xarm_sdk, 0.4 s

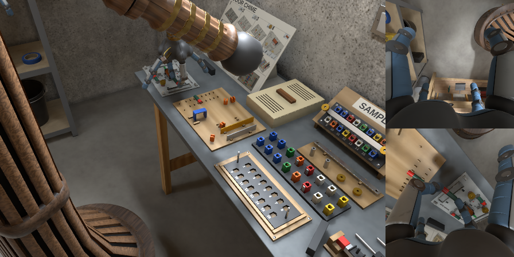R 571 -92 70, -1 0 -100, 48 88 -1, 46, tips 0 -33 179, 132 0 168, 0 32 179, -132 0 168. L 294 654 277, 0 0 -100, 39 -92 0, 195, tips 0 110 179, 110 0 179, 0 -110 179, -110 0 179. Base. Camera -300 -779 788, 61 43 -66, 57 -82 0
right.set_servo_cartesian([570.9, -92.4, 70.2, -179.6, -0.5, 151.5])
right.set_gripper_position(200)
right.move_thumb(0.0, -33.4, 178.9)
right.move_index(132.4, 0.2, 168.2)
right.move_middle(0.0, 32.2, 178.8)
right.move_ring(-131.8, -0.1, 167.8)
left.set_servo_cartesian([293.6, 653.9, 277.2, -179.8, 0.0, 22.7])
left.set_gripper_position(850)
left.move_thumb(0.0, 109.8, 178.8)
left.move_index(109.8, 0.0, 178.8)
left.move_middle(0.0, -109.8, 178.8)
left.move_ring(-109.8, 0.0, 178.8)
base.move(0.0, 0.0, 0.0)

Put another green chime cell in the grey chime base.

right.set_servo_cartesian([607.8, 8.0, 63.0, -179.5, 0.0, 150.2])
right.set_gripper_position(137)
right.move_thumb(0.0, -30.1, 177.5)
right.move_index(132.0, 0.2, 168.5)
right.move_middle(0.0, 27.9, 177.0)
right.move_ring(-131.8, -0.1, 167.7)
left.set_servo_cartesian([292.9, 654.6, 276.5, -179.9, 0.1, 22.7])
base.move(0.0, 0.1, 0.0)
